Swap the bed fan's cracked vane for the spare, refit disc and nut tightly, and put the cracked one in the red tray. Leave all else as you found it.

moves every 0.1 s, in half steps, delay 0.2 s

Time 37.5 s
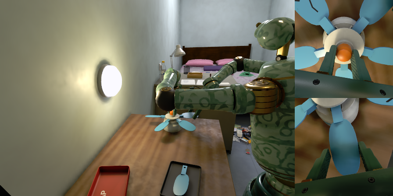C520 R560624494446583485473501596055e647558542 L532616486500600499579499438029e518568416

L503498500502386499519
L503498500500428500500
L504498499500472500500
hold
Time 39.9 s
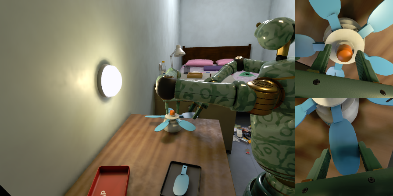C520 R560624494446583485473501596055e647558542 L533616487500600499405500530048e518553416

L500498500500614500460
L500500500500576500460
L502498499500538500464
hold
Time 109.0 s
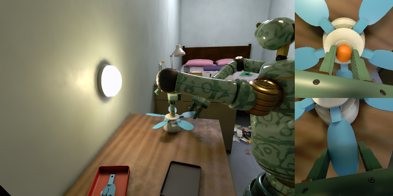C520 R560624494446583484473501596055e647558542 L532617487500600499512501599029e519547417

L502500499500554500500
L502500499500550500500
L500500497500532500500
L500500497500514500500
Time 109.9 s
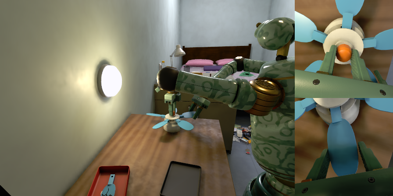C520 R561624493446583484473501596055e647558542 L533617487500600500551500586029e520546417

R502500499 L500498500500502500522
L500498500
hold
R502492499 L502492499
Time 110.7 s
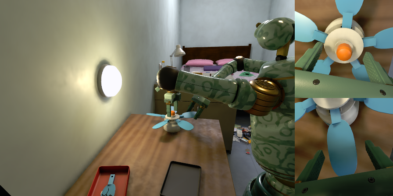C520 R561621494446583484473501596080e648555542 L533614486500600500553500585080e520543416

R543412509 L532406454e509444457
R554416513 L538412445e509450450
R557426514 L541422442
R547446511 L534442453
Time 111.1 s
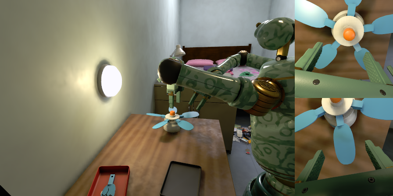C520 R567605496446583484473501596080e658545545 L537596479500600500552500585080e521533407

R533464510 L522460467
R519480505 L515476480
R508492501
hold
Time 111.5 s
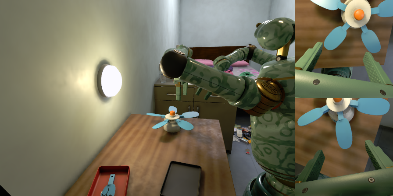C520 R577594498446583484473501596080e666540547 L544584470500600500552500585080e522529401

hold
hold
hold
hold
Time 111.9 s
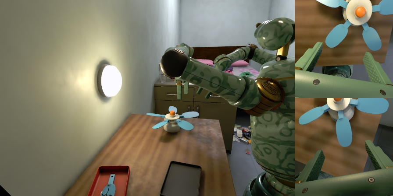C520 R577594498446583484473501596080e666540546 L544584470500600499552500585080e522529401

hold
hold
hold
hold
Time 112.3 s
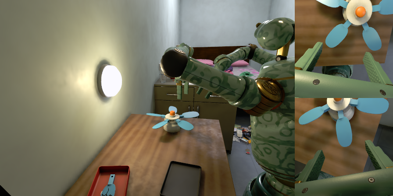C520 R577594498446583484473501596080e666540546 L544584470500600499552500585080e522529401

hold
hold
hold
hold
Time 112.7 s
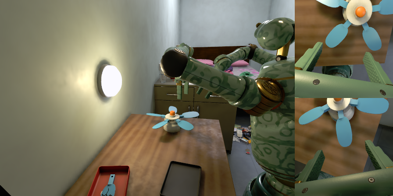C520 R577594498446583484473501596080e666540546 L544584470500600499552500585080e522529401

done
